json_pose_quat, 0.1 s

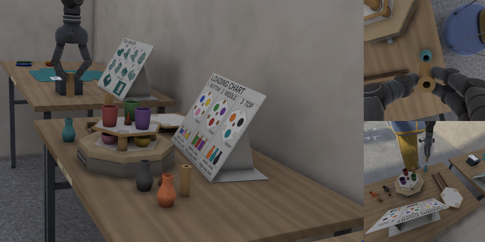R 506 34 241, 0 1 -100, -95 31 1, 17, tips 0 -20 176, 15 19 177, -15 19 178. Base. Camera 151 -1544 507, 44 86 -25, 90 -44 7
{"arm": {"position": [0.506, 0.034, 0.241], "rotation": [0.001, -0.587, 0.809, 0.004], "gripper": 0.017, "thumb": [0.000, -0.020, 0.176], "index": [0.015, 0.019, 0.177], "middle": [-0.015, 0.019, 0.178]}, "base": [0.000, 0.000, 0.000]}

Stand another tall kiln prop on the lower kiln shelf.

{"arm": {"position": [0.514, -0.021, 0.260], "rotation": [-0.003, -0.587, 0.810, 0.001], "gripper": 0.002, "thumb": [0.000, -0.009, 0.172], "index": [0.015, 0.012, 0.175], "middle": [-0.015, 0.009, 0.175]}}
